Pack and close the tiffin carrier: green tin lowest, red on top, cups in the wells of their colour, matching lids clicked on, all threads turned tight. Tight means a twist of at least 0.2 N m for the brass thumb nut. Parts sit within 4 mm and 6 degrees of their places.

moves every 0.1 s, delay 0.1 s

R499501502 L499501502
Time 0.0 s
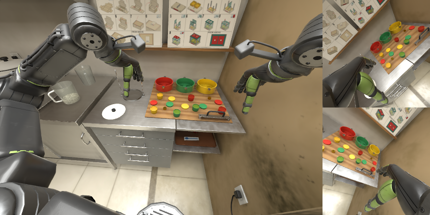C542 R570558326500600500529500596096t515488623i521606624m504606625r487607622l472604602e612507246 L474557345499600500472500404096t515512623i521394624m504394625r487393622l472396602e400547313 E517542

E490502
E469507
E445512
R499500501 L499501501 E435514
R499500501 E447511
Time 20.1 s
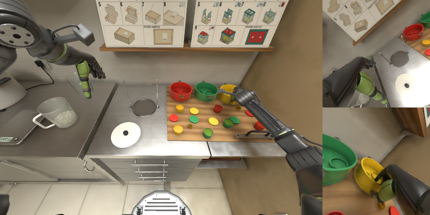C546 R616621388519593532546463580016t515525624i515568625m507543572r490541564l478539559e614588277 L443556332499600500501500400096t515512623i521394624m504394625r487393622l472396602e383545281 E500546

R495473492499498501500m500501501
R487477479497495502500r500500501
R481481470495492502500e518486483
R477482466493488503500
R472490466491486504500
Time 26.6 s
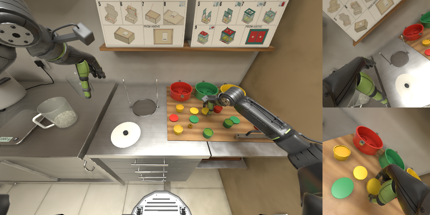C546 R568622365500600500493500600032t515513625i515578626m506544572r490540564l479540558e614586278 L443556332499600500501500400096t515512623i521394624m504394625r487393622l472396602e383545281 E500546

R461482507500493500500i500492499m500500497r500500497l500500498
R456486509500492500500m500500497r500500497l500500498
R454489509500491500500i501492499m500500497r500500497l500501498
R455491508500491500500
R457492507501492500500m500500497r500501498l500501498
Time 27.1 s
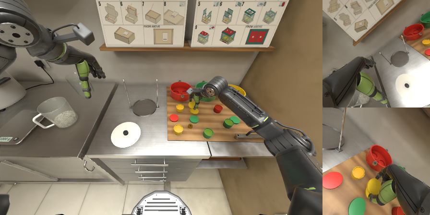C546 R545615369500600499478501598032t515514624i515578625m506544568r490540560l479540554e603586290 L443556332499600500501500400096t515512623i521394624m504394625r487393622l472396602e383545281 E500546

R462493506501494500500
R469495505500496501500
R483497502500498501500m500501499r499501499
R495498500
Re501496501
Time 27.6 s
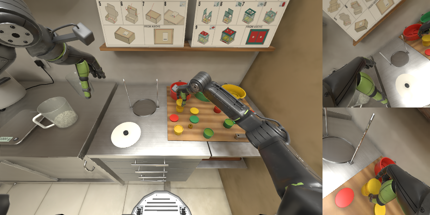C546 R530613372500600499470501595032t515514624i515578625m506545565r490541558l478541553e591586298 L443556332499600500501500400096t515512623i521394624m504394625r487393622l472396602e383545280 E500546

hold
hold
hold
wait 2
R501499498
hold
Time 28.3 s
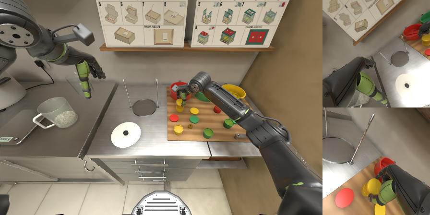C546 R530613372500600499470501595032t515514624i515578625m506545565r490542558l478541553e591585298 L443556332499600500501500400096t515512623i521394624m504394625r487393622l472396602e383545280 E500546

hold
R501499499
hold
R501507499t500506500i501494500
R502521500500500499500t500505500i501495500m500499501r500500501
R502525500i500496500m500499502l501500501
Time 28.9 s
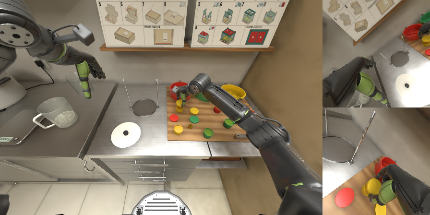C546 R530616372500600499470501595033t515514624i515578626m506545565r490542558l478541553e592585298 L443556332499600500501500400096t515512623i521394624m504394625r487393622l472396602e383545280 E500546

R501516500t500504500m500499503r500500502l501499502
R500507499501499500500r500500502
R500504499i500497500m500500502r500500502l500499502
R501504499t501504500m500500502
R501503499r500499502
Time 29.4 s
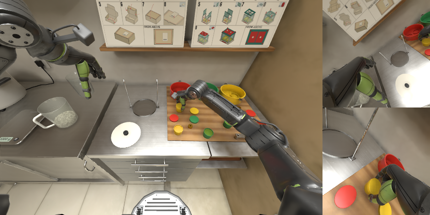C546 R530622373501600500469500595033t515513625i515578626m506544568r490541561l479540555e591589296 L443556332499600500501500400096t515512623i521394624m504394625r487393622l472396602e383545281 E500546

Rm500500502l501500501
hold
Rt500503499
R501499499l500500501
R501497499
R500496499
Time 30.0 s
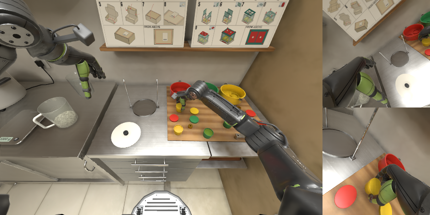C546 R530623373501600500469501595033t515513624i515578626m506544571r490540562l479540557e591589296 L443556332499600500501500400096t515512623i521394624m504394625r487393622l472396602e383545281 E500546

R500497498
R500500498
R501502499
R500502499
hold
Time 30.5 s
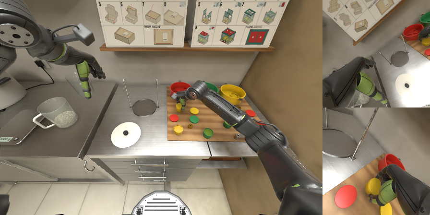C546 R530623373501600500469500595033t515513624i515578626m506544571r490540563l479540557e591589296 L443556332499600500501500400096t515512623i521394624m504394625r487393622l472396602e383545281 E500546

hold
R501499499
hold
Rt500502500i501498500
Rt499500500i500499500
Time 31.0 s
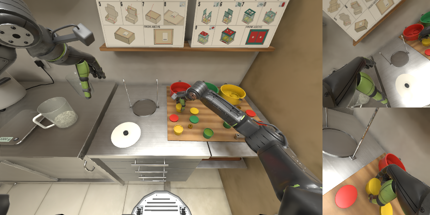C546 R530624372501600500469501595033t515513624i515578626m506544571r490540563l479540557e591589296 L443556332499600500501500400096t515512623i521394624m504394625r487393622l472396602e383545280 E500546

Rt500498500i500502500
Rt500496500i499505500
Rt500494500i500508500m500500501r500500501l500500501
Rt500497500i500505499m500500502r500500502
Rm500500503r500500502l500500502
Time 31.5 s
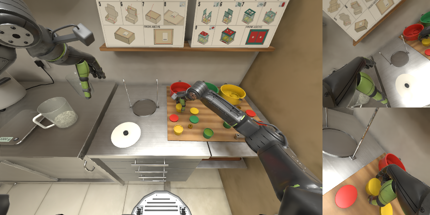C546 R530624373501600500469501595041t515508624i515585626m506544571r490540563l478539557e591589296 L443556332499600500501500400096t515512623i521394624m504394625r487393622l472396602e383545280 E500546

Rr500500502
R500495499
R501488499499500500500r500500501
R502486495
R505490488
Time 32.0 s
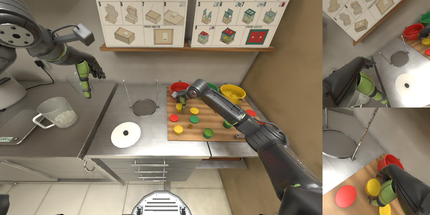C546 R530620372501600499469501595042t515508624i515586625m506544574r490540566l478539559e591588297 L443556332499600500501500400096t515512623i521394624m504394625r487393622l472396602e383545280 E500546

R508496481
R509501478
R507505482
R503507491
R501509498
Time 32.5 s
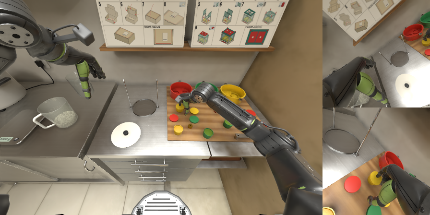C546 R533621364501600499469501595042t515508624i515586625m506544574r490540566l478540559e597590292 L443556332499600500501500400096t515512623i521394624m504394625r487393622l472396602e383545281 E500546

R500512499
R501515499i501500501
R501519498i501501501
R502520498
hold
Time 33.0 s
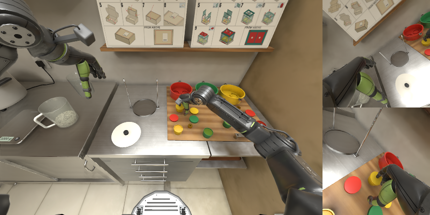C546 R533622366499600503469497595041t515508624i514584625m506544574r490540566l478540559e598591292 L443556333499600500501500400096t515512623i521394624m504394625r487393622l472396602e383546282 E500546

R502520498
Ri502503502
hold
R501512498
R501499500i502505501
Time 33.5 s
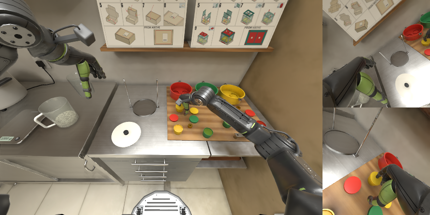C546 R533622366499600504469495595041t515508624i515584626m506544574r490540566l478540559e598592292 L443556333499600500501500400096t515512623i521394624m504394625r487393622l472396602e383546282 E500546

R500491502
R499489503
R498490504i499499499
R496494508i499498499
R495499514i499498499
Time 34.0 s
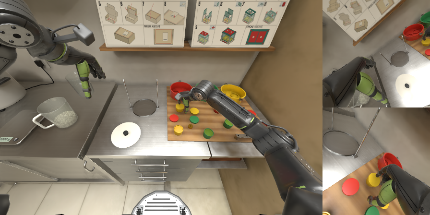C546 R533618366501600499469501595042t515508624i516587626m506544574r490540566l478540559e596589293 L443556332499600500501500400096t515512623i521394624m504394625r487393622l472396602e383545280 E500546

R494503517
R496508514
R498516506e495502502
R500516501
R501507499
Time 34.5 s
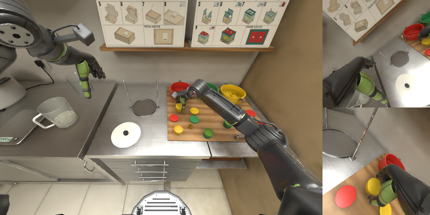C546 R530623373501600498469502595041t515508624i515585625m506544574r490540566l478540559e591589296 L443557332499600500501500400096t515512623i521394624m504394625r487393622l472396602e383545280 E500546

R501501498
hold
hold
Rt500506500i500495500
hold
Ri500495500
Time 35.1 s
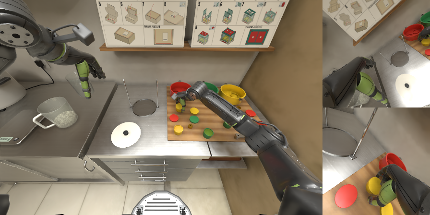C546 R530624373501600499469502595040t515509624i515584625m506544574r490540566l478540559e591589296 L443556332499600500501500400096t515512623i521394624m504394625r487393622l472396602e383545280 E500546

Rt500504500i500495500
Ri500495500
Rt500501500i500498500
Rt501505500i501495500m500500498r500500498l501500498
Rm500500497r500500497
R501491499t500506500i500494500m500500497r500500497l501500497
R503478498t500506499i500494499m500500497r500500497
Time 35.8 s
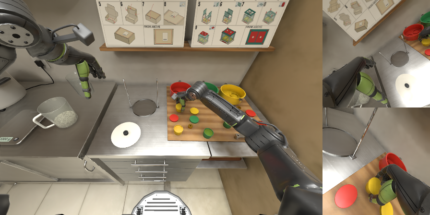C546 R530624373501600499469502595032t515514624i516579626m506544571r490540563l479540557e591589296 L443556332499600500501500400096t515512623i521394624m504394625r487393622l472396602e383545280 E500546

R513470495m500500497r500500497l500500498
R528470490m500500497l500501498
R541475486
R547483483t500506500m500500498r500501499l500501499
R550488482
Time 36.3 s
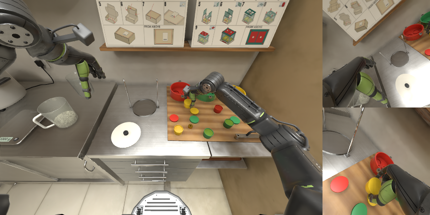C546 R544611368501600499469501595032t515514624i515579625m506544567r490540560l479540554e600584293 L443556332499600500501500400096t515512623i521394624m504394625r487393622l472396602e383545280 E500546

R551491482
R550493482499500499500
R547493483
R535494487
R516497494500500500500
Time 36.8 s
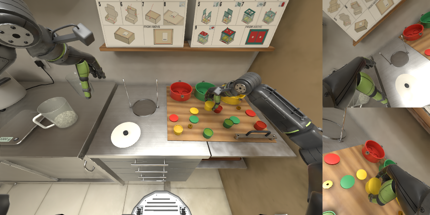C546 R570607359501600499469502595032t515514624i515579625m506544566r490541560l478541554e618580278 L443556332499600500501500400096t515512623i521394624m504394625r487393622l472396602e383545281 E500546

R503499498
hold
hold
hold
hold
R499498499
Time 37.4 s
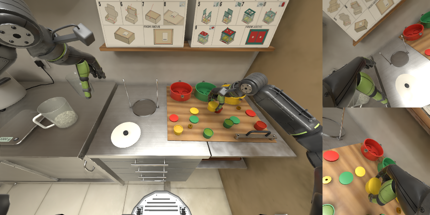C546 R572606359501600498469502595032t515514624i515579625m506544566r490541560l478541554e620578275 L443556332499600500501500400096t515512623i521394624m504394625r487393622l472396602e383545281 E500546

hold
hold
hold
hold
B500499502
B500497504
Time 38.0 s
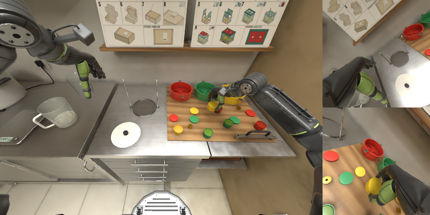C546 R572606359501600498469502595032t515514624i515579625m506544566r490541560l478541554e620578275 L443556332499600500501500400096t515512623i521394624m504394625r487393622l472396602e383545281 E500546

B500496506
B500494507
B499493508
B499492510
B499491512
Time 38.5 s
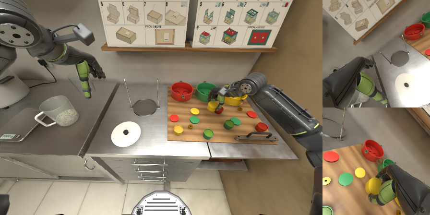C546 R572606359501600498469502595032t515514624i515579625m506544566r490541560l478541554e620578275 L443556332499600500501500400096t515512623i521394624m504394625r487393622l472396602e383545280 E500546

B500490512
B500490513
B499490513
B499490513
B499490513
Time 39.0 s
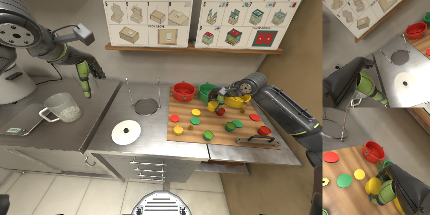C546 R572606359501600498469502595032t515514624i515579625m506544566r490541560l478541554e620579276 L443556332499600500501500400096t515512623i521394624m504394625r487393622l472396602e383545280 E500546

B499491512
B500492511
B500492510
B500493509
B499495507
